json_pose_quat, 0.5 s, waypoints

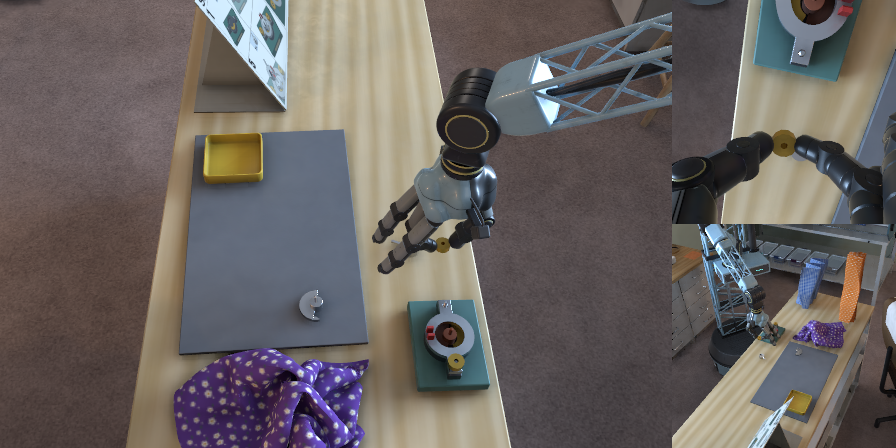R 775 -115 103, -1 0 -100, 70 71 -1, 19, tips 0 -22 175, 30 103 174, 0 20 178, -30 98 176. Camera 583 498 952, 33 -51 -80, -83 -56 2
{"arm": {"position": [0.775, -0.115, 0.103], "rotation": [0.005, -0.378, -0.926, 0.001], "gripper": 0.019, "thumb": [0.000, -0.022, 0.175], "index": [0.030, 0.103, 0.174], "middle": [0.000, 0.020, 0.178], "ring": [-0.030, 0.098, 0.176]}}

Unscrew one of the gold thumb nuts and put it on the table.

{"arm": {"position": [0.834, -0.196, 0.057], "rotation": [0.000, -0.725, -0.689, 0.000], "gripper": 0.004, "thumb": [0.000, -0.014, 0.172], "index": [0.030, 0.108, 0.170], "middle": [0.000, 0.006, 0.172]}}
